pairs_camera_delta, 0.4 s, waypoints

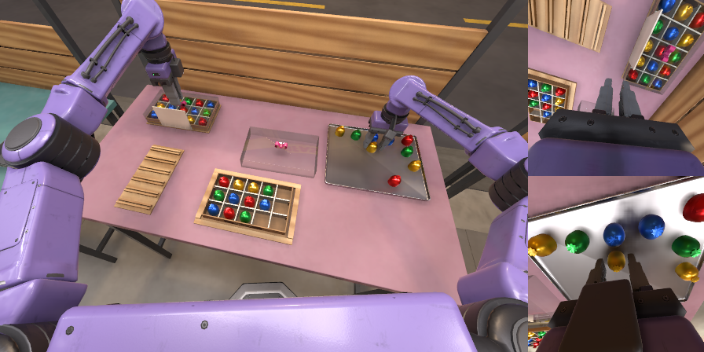R 379 -109 750, 0 53 85, 98 18 -12, 42. L -264 -234 652, 0 53 85, 4 -85 53, 17. Base. Head -2 58. Camera 1461, 0 -53 -85

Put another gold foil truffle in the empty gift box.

R: position x=+0 y=+1 z=+1 grip=-15 | L: position x=+0 y=+0 z=+0 | base forward=+0 left=+0 turn_left=+0.0
